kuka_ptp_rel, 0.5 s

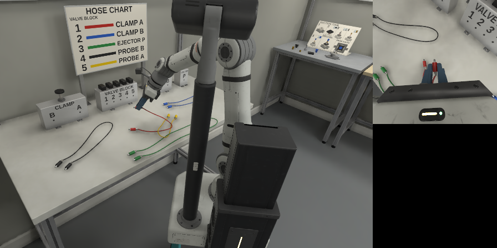R joints -46 7 114 37 44 -77, 336 426 966, -8 53 -85, 99 16 1, 12. Torso joints 353. Base. Camera -629 168 1513, 84 3 -54, 8 -99 7

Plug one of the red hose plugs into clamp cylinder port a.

PTP_REL {A1 5.59, A2 -14.56, A3 -1.34, A4 -8.39, A5 7.83, A6 20.52}
GRIP(0.0)
